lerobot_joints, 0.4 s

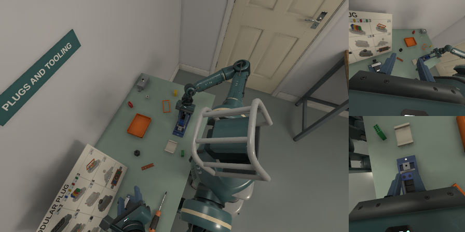R joints 37 99 -58 131 -68 54 -67, 283 -285 85, 2 51 -86, 100 -4 0, 29. L joints 44 80 11 129 -59 81 27, 323 238 417, 51 -64 -58, -59 -75 31, 55. Torso joints 382. Base. Camera 162 270 1096, 15 -48 -86, -95 -32 2
{"right_j1.pos": 37.4, "right_j2.pos": 98.9, "right_j3.pos": -58.1, "right_j4.pos": 130.7, "right_j5.pos": -68.1, "right_j6.pos": 54.2, "right_j7.pos": -66.8, "right_grip.pos": 26, "left_j1.pos": 44.4, "left_j2.pos": 79.6, "left_j3.pos": 11.0, "left_j4.pos": 129.4, "left_j5.pos": -58.9, "left_j6.pos": 81.4, "left_j7.pos": 27.4, "left_grip.pos": 50, "t1.pos": 382.5, "forward.pos": 0.0, "left.pos": 0.0, "turn_left.pos": 0.0}

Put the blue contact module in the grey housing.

{"right_j1.pos": 35.4, "right_j2.pos": 96.9, "right_j3.pos": -59.8, "right_j4.pos": 129.4, "right_j5.pos": -70.6, "right_j6.pos": 52.0, "right_j7.pos": -67.3, "right_grip.pos": 0, "left_j1.pos": 44.7, "left_j2.pos": 79.8, "left_j3.pos": 10.5, "left_j4.pos": 129.4, "left_j5.pos": -58.8, "left_j6.pos": 81.1, "left_j7.pos": 27.3, "left_grip.pos": 50, "t1.pos": 382.5, "forward.pos": -0.1, "left.pos": 0.0, "turn_left.pos": 0.0}
